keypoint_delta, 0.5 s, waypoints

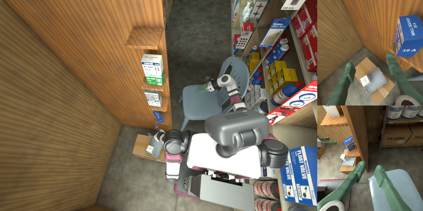R 203 947 617, -74 66 15, 39 23 89, 22. L -169 1160 374, -55 62 56, 71 -1 71, 74. Camera 1888, -10 88 46, 99 11 0

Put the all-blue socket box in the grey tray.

R500500500 L547512575561524490533522527
